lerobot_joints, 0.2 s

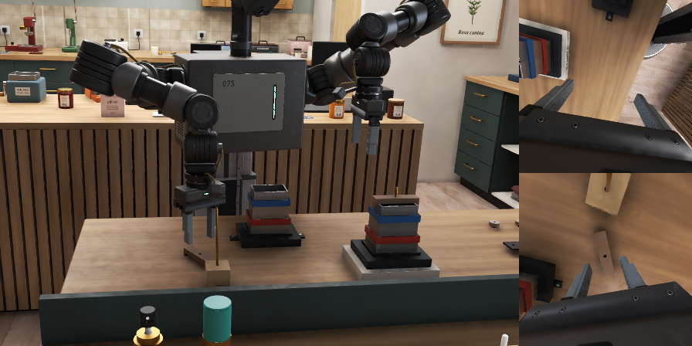R joints 109 32 -118 114 -68 7 150, 481 -237 66, 0 0 -100, 34 -94 0, 52. L joints 135 31 -114 125 -69 32 81, 421 210 242, 0 0 -100, -98 19 0, 110. Torso joints 735. Base. Camera 1691 -568 596, -89 35 -29, 35 93 4
{"right_j1.pos": 109.1, "right_j2.pos": 32.0, "right_j3.pos": -118.2, "right_j4.pos": 114.5, "right_j5.pos": -67.5, "right_j6.pos": 7.3, "right_j7.pos": 150.2, "right_grip.pos": 47, "left_j1.pos": 135.1, "left_j2.pos": 31.2, "left_j3.pos": -113.5, "left_j4.pos": 125.3, "left_j5.pos": -68.6, "left_j6.pos": 31.8, "left_j7.pos": 81.1, "left_grip.pos": 100, "t1.pos": 734.5, "forward.pos": 0.0, "left.pos": 0.0, "turn_left.pos": 0.0}

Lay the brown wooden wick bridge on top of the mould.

{"right_j1.pos": 107.4, "right_j2.pos": 31.7, "right_j3.pos": -118.6, "right_j4.pos": 113.6, "right_j5.pos": -66.9, "right_j6.pos": 5.9, "right_j7.pos": 149.7, "right_grip.pos": 47, "left_j1.pos": 135.1, "left_j2.pos": 31.2, "left_j3.pos": -113.5, "left_j4.pos": 125.2, "left_j5.pos": -68.6, "left_j6.pos": 31.8, "left_j7.pos": 81.0, "left_grip.pos": 100, "t1.pos": 734.5, "forward.pos": 0.1, "left.pos": 0.0, "turn_left.pos": 0.0}
